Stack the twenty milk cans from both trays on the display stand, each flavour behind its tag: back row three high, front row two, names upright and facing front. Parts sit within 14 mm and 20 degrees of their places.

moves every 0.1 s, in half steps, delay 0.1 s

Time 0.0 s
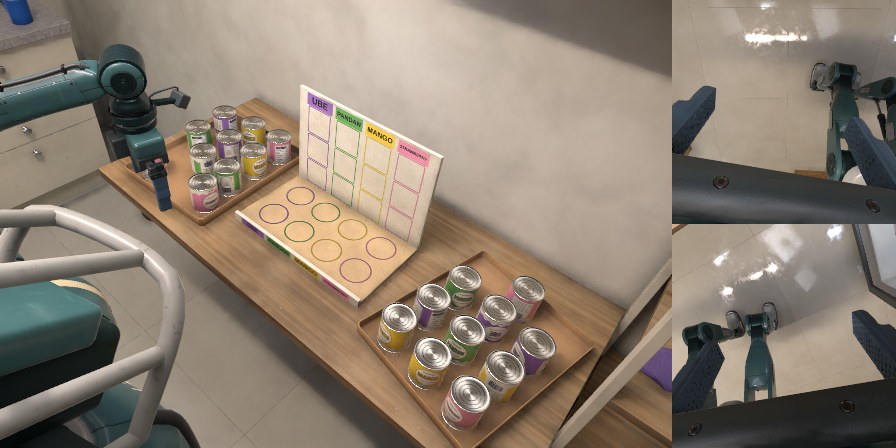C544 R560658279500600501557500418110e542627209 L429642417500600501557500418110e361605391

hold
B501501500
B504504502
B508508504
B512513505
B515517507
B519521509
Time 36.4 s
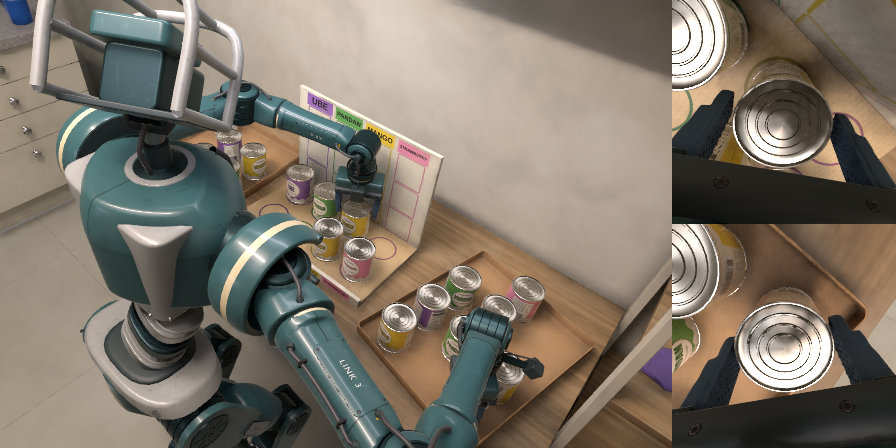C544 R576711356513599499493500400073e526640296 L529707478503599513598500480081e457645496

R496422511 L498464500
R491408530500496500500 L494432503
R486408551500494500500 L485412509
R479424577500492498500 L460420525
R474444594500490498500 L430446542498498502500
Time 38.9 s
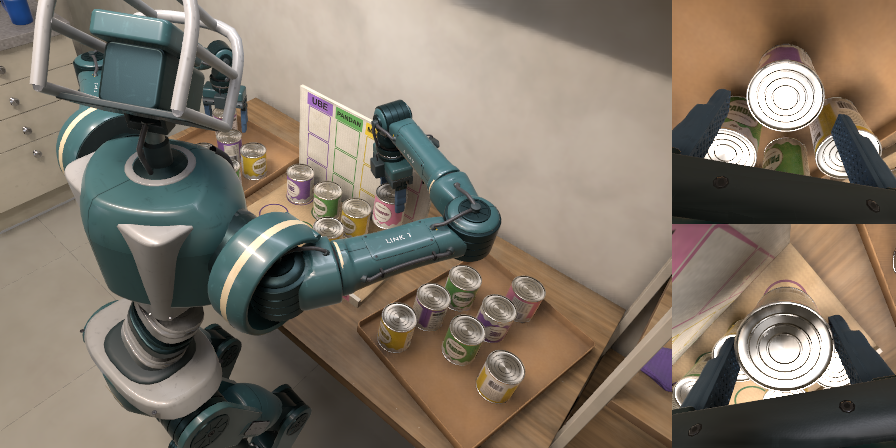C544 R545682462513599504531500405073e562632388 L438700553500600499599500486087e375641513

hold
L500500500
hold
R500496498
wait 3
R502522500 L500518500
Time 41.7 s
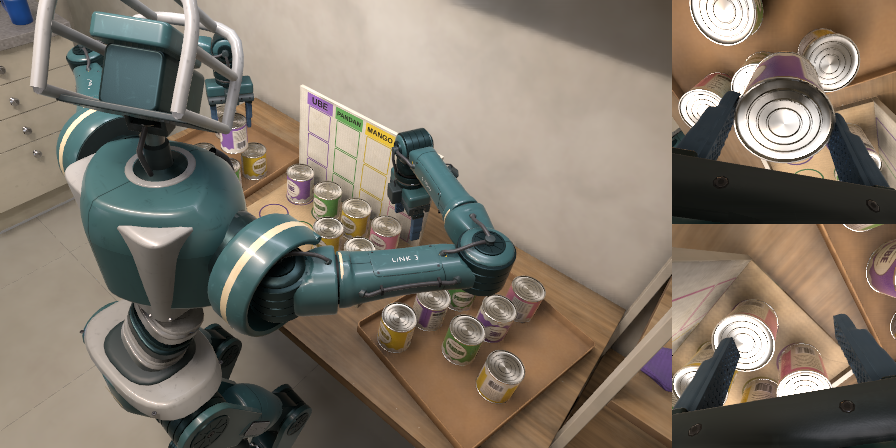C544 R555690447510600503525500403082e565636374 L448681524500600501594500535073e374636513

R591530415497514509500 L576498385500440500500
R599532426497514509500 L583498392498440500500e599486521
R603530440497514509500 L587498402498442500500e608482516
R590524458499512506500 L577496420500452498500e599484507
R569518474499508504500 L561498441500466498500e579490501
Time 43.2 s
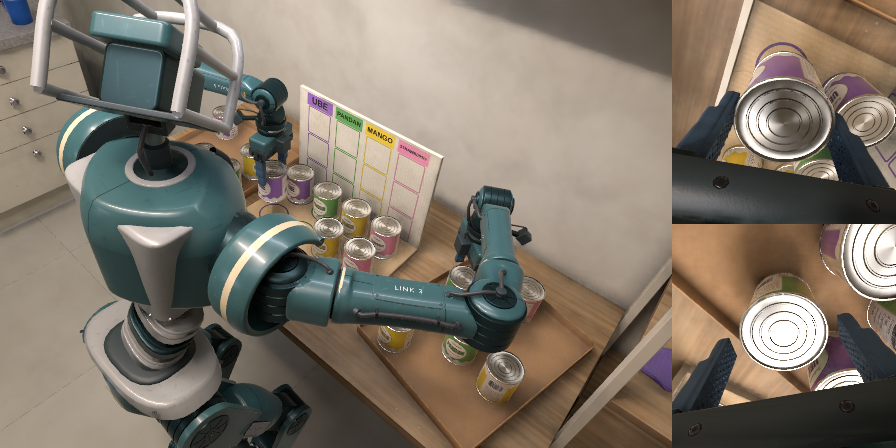C544 R587708426500600500510500401087e565643354 L475694491500600500553500585073e405637518

R500520500502500500460 L500566500
R500508500502500500460 L500542498
R500504498500500500460 L500524498
R500502498500500500460 L500508500
R500498500500500500490 L500504500500500500514
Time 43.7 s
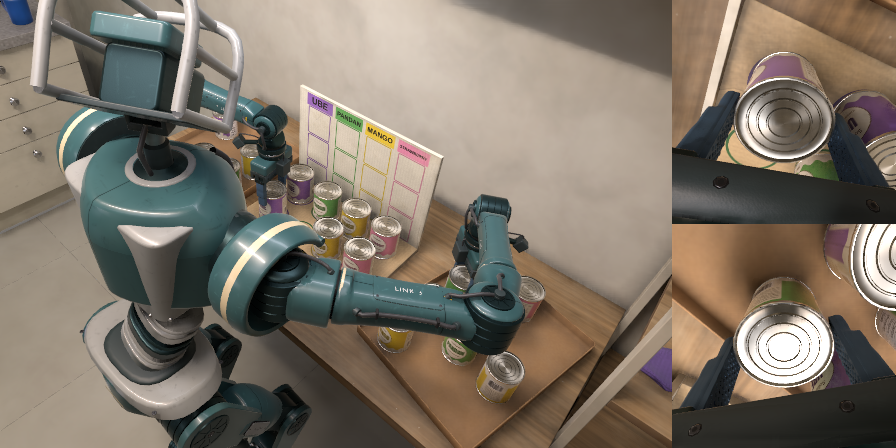C544 R587712426500600500510500400073e565645354 L475707491500600500553500585073e406645518

R500486500500500500490 L500504500500500500508
R498468500500500500490 L500500500
R494434503 L498484500
R487406506500502500500e502464498 L496464501
R469396518500506500500e501460506 L493438507500504500500e496486499
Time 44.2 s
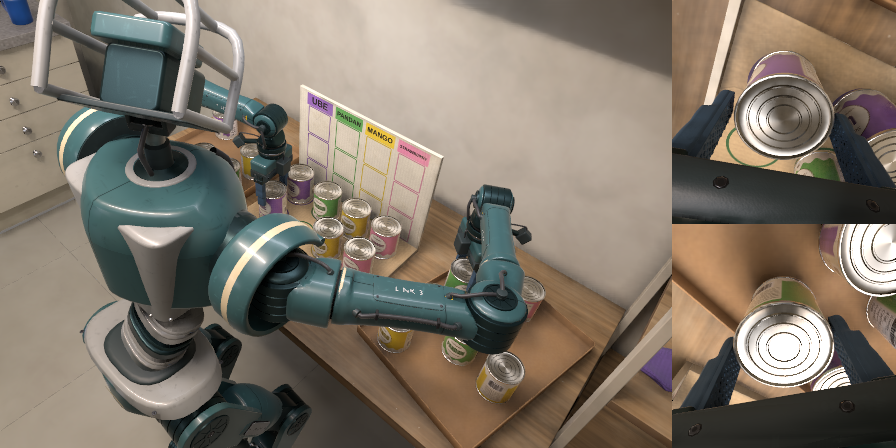C544 R586703426500600500509500400073e565643353 L475706491500600500553500585081e405645518

R446402530500512500500e499478508 L485422519500508500500e478458502
R420424542500516500500e503474528 L463436547500516502500e482466501
R403448549500518498500e503474540 L445460572503524504500e428474496
R394472557500520498500e503482550 L431488595503530504500e413490491
R390488557500522500500e500490561 L425504608503536504506
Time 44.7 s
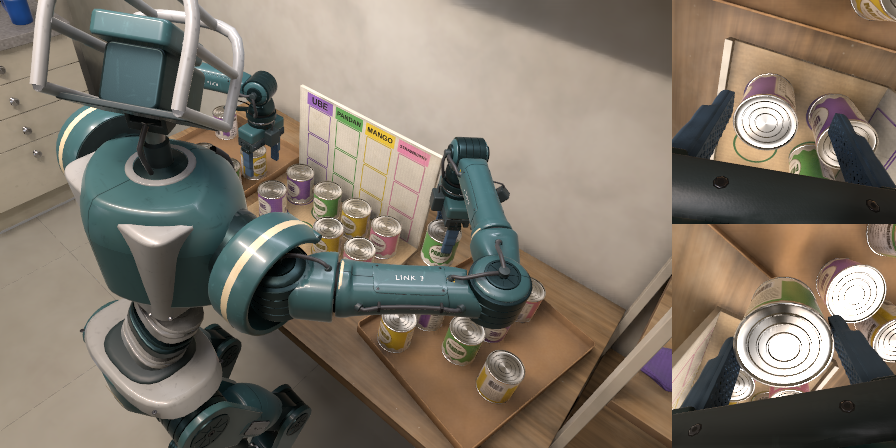C544 R567683436501600500497500400073e565635359 L466691502499600501564500577081e396637518

R390492557500522502500 L428512612503538504500
R390496557500522500500 L433514615505538503500
R390496557500522500500 L437514618505538503500
R390498557500522500500 L441514620505538503500
R392496557502522500500 L446512621507538503500
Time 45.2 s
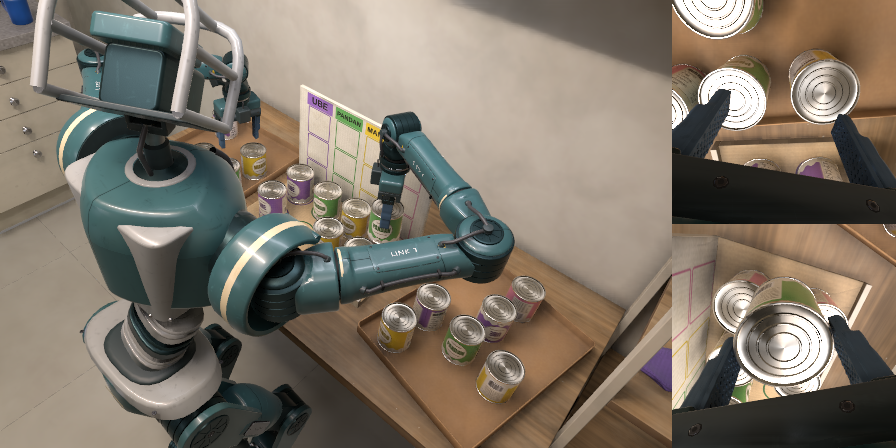C544 R538682451500600500477500403073e564633378 L448694533497600505586500551087e377639514

R392496557502522500500e469488591 L450512624506538501500e490496500
R390496557500522500500e461488594 L455512627506538501500
R390498557500522500500e452486596 L459512629506538501500
R392498557502522500500 L465514628506538501500
R398496554502520500500 L471512625506536501500
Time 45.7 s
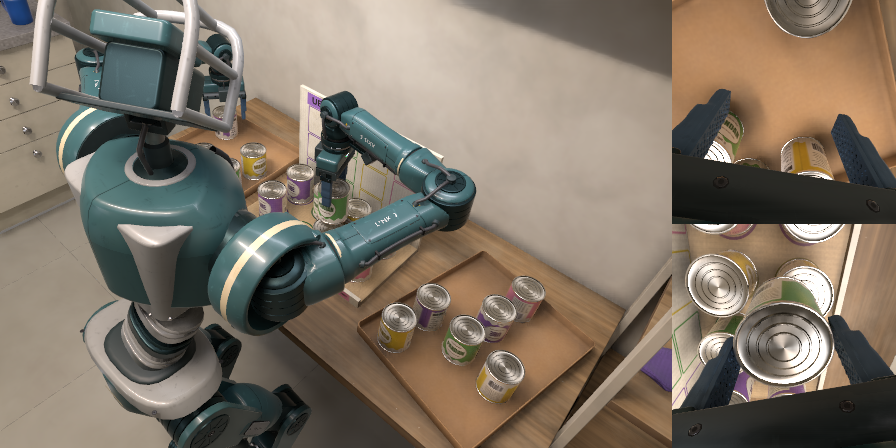C544 R508682465500600499458500409073e555630403 L435698566498599510598500519087e376638514

R414496545502516500500 L480508607506530501500
R437498533502514500500 L487508579506522501500
R467498518 L495504543504512499500
hold
R500496500
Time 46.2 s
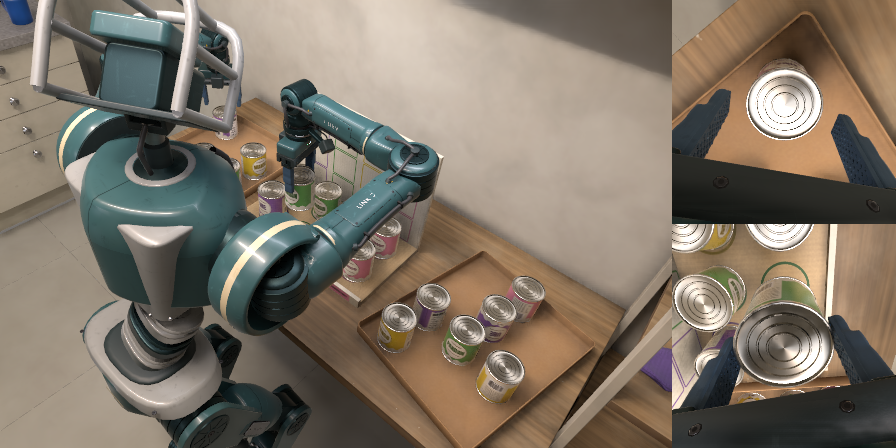C544 R491682474500600500447500415073e542629418 L429700587500599513600500499087e388641517

hold
hold
hold
R502524498 L502518500
R501552496498498500500 L500536500
R502580498 L500546500
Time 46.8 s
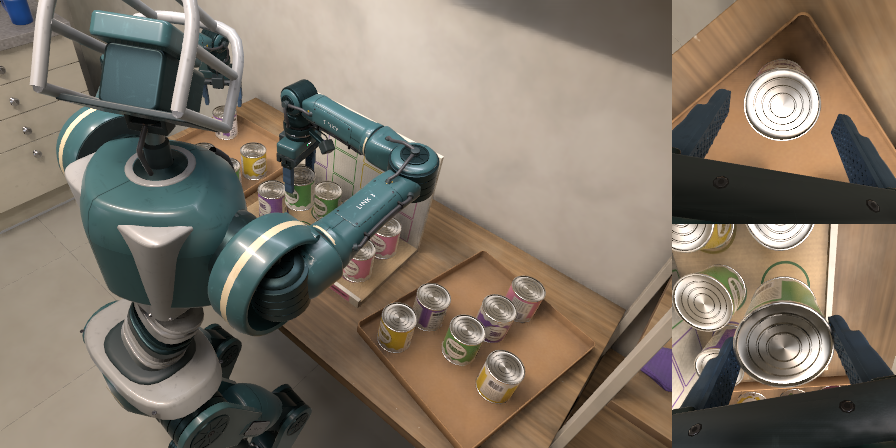C544 R491684474500600501447501415073e542630418 L430701587500599514600500499087e388641517

R500592498500498500500 L500544500
R500584498 L500532500
R500564498 L500520500500500500460
R500540500 L500510500500500500460
R500524500 L500504500500500500460
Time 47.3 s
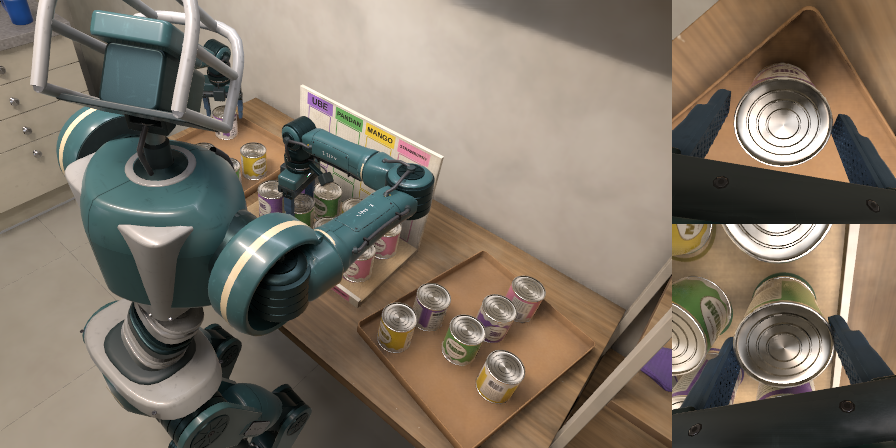C544 R491705474500600500448500414073e543641419 L430710587500599514600500499083e389645517

R500510500 L500500500502500500460
R498508500500500500514 L500500500500500500490
R498508500500500500508 L500490500500500500490
R500502500 L500474500500500500490
R502484498 L502448498
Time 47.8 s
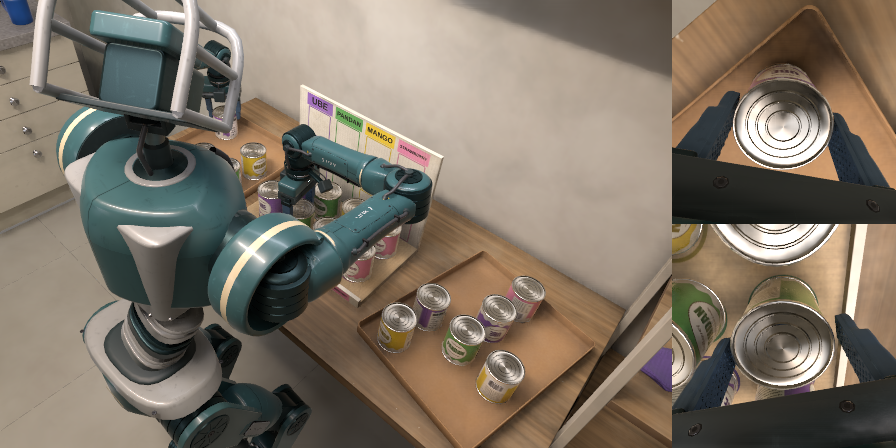C544 R491709474500600500448500414081e542643419 L430711587500599514600500499073e389645517

R502466498 L505426493500496500500
R507440495 L510414478500484500500
R516422487 L517414458500472500500
R542430471 L528430436502458500500
R569456454 L535450421502446500500
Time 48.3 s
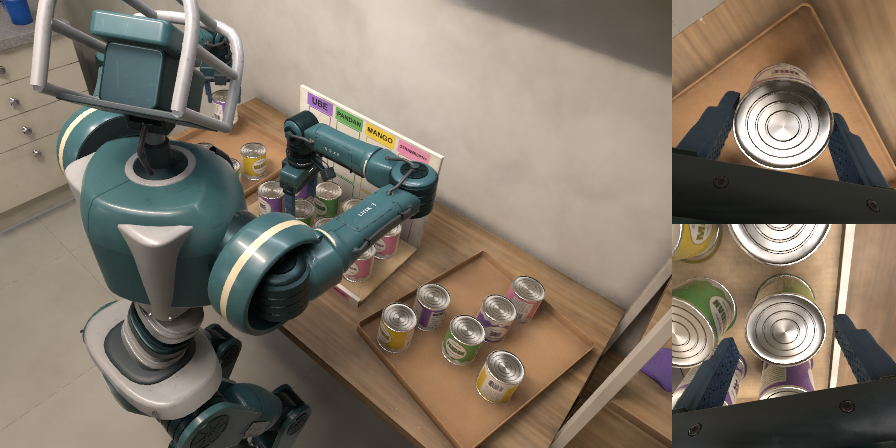C544 R492697473500600500448500414081e544637417 L432693582498599514599500510073e385638516

R593484441498498500500 L540464412500440500500
R604500433498498500506 L541468410498440500500
R607508429 L541470408498440500500e500484498
R607510429500498500500 L541470408500440500500
R607510429 L541470408500440500500
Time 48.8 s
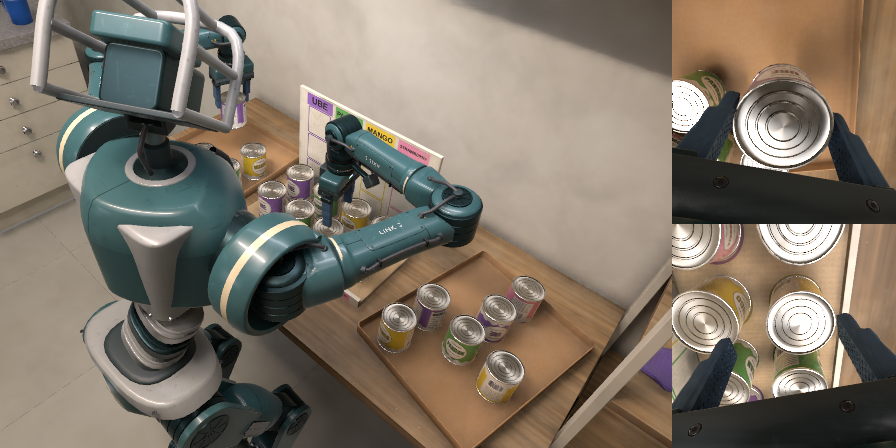C544 R517693458500600500449500414087e559635395 L442683560492599511581500558073e382635515

R607510429498498500500 L541472408500440500500
R608510431498498500500e517504398 L541474408500438500500
R608510431500498500500e509502399 L541476408500438500500
R608510431500498500500e502500404 L543482405500438500500
R607510429 L543488405500438500500
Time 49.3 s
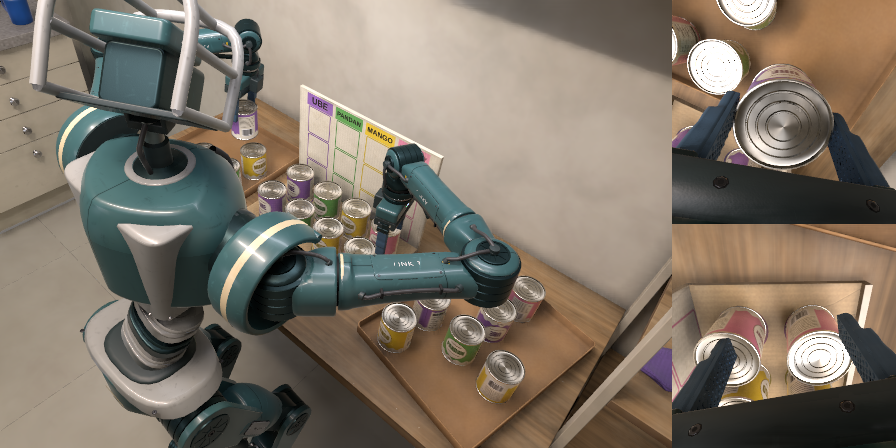C544 R546695440500600500451500413087e565637366 L453677536487599506538499593073e387632517

R608508431500498500500 L543492405498438500500e541492505
R610508430 L545494405500438500500e539484503
R610510430500498500500 L545498405500438500500
R608510431 L543500407500440500500
R608508433500498498500 L541500410500440500500
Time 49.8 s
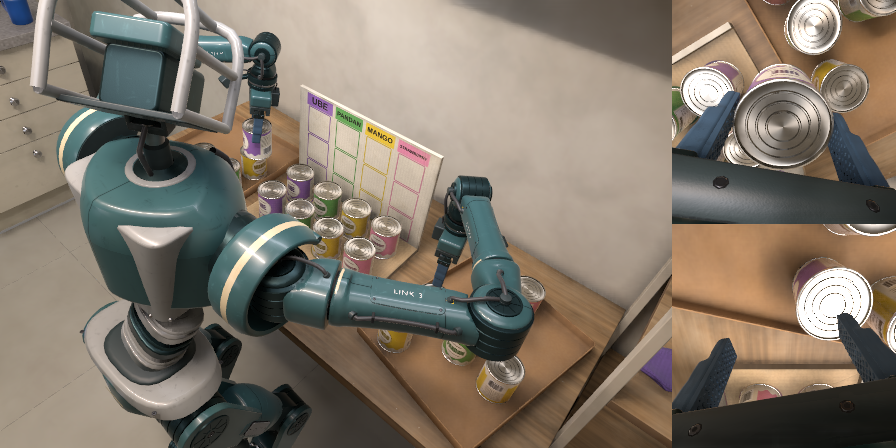C544 R575698421499600500453500412087e564638346 L464675511486599498482499598073e398629518

R604510433500498498500 L540500414500442500500
R588508444 L534498429500452500500
R564506459 L526498449500466498500
R535502478 L512498474500480498500
hold
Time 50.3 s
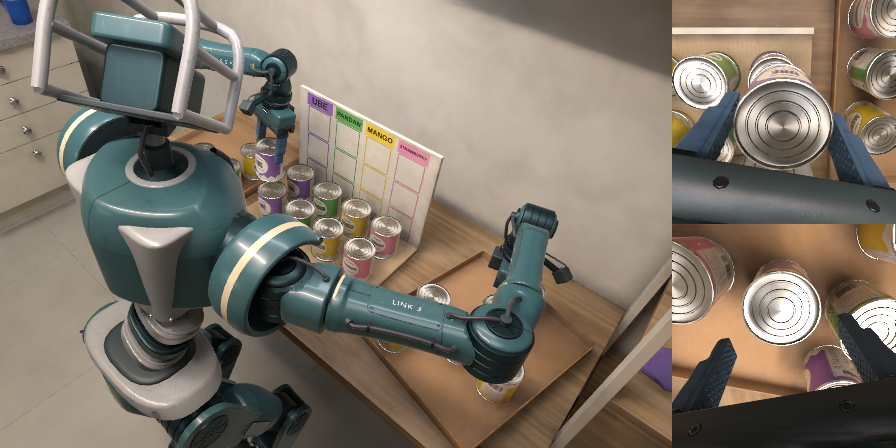C544 R600700406500600500454500411087e562640340 L474676491489599492441500581073e409628517

L500496498
hold
hold
hold
hold
R498500502
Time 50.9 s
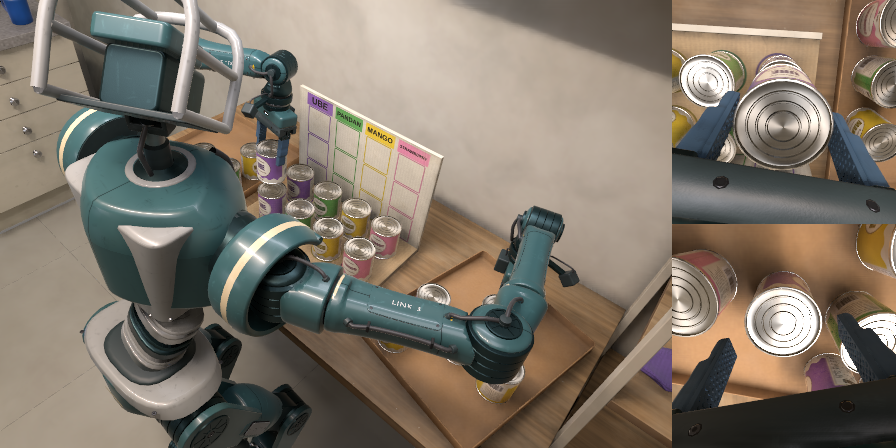C544 R601700405500600500454500411087e562640340 L474675490489599492438500579073e409628517

hold
hold
hold
R500524500 L502518500
R498548500e503502506 L502538498
R498560502e501508508 L502546498
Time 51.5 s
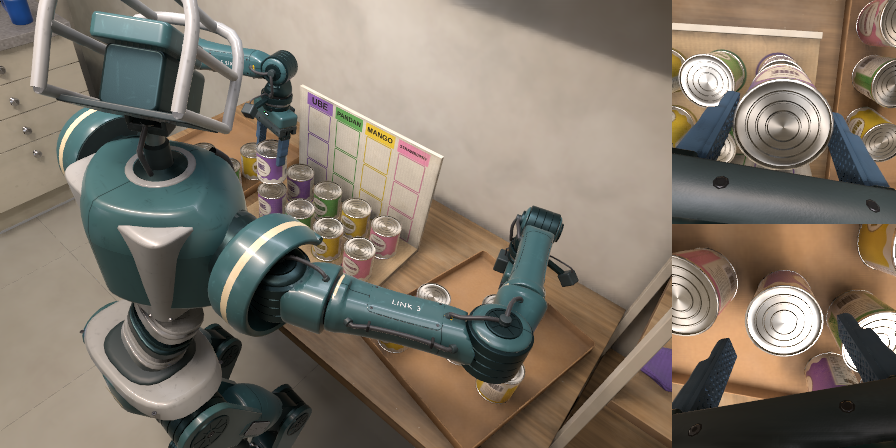C544 R601702405500600500454500411087e562640341 L474677490490599492438500579073e409629518

R500556502 L500540500
R500546500 L500530500
R500528498500500500460 L500520500500502500500
R500512500500500500460 L500508500
R500504500500500500460
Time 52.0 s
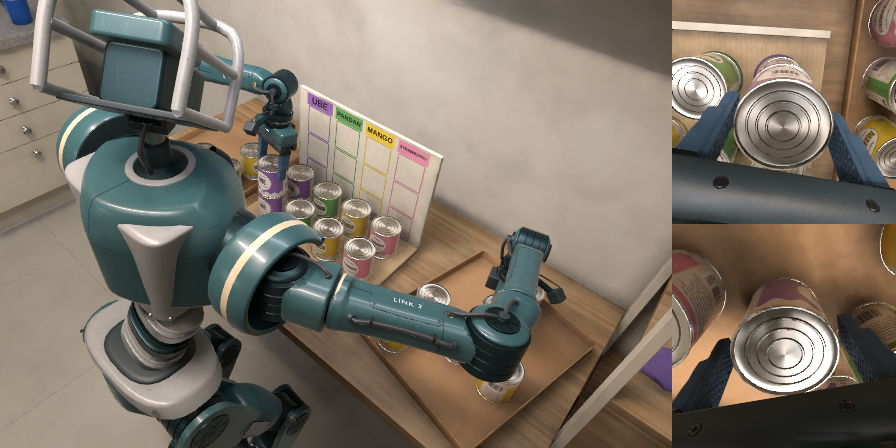C544 R601715406500600500454500411086e562643342 L475687490489599492439500579073e409633518

R500502500500500500460
R500500500500500500490
R500500500500500500490
R500500500500500500490 L498504498500500502514
L498504498500500502508
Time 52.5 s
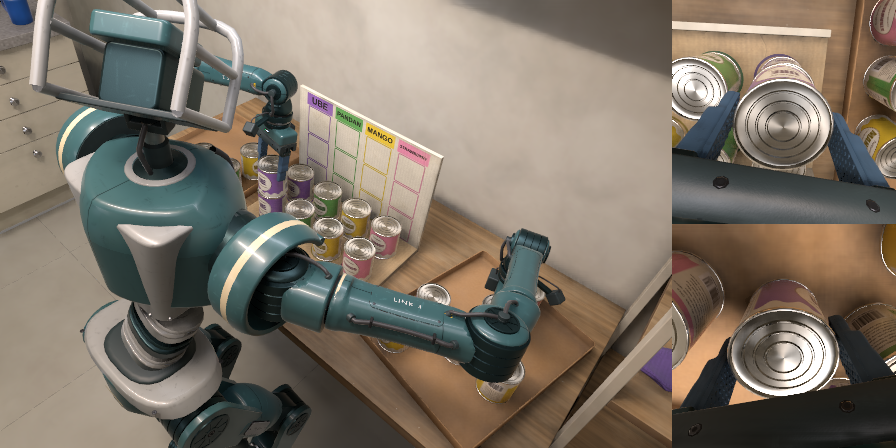C544 R601715406500600500453500411073e562643343 L475687490490599492439500579073e409633518

hold
hold
R500498500 L500496500
R500486500 L500484500
R500466500 L502468500498500498500
R495432505502502502500 L502440500497506494500
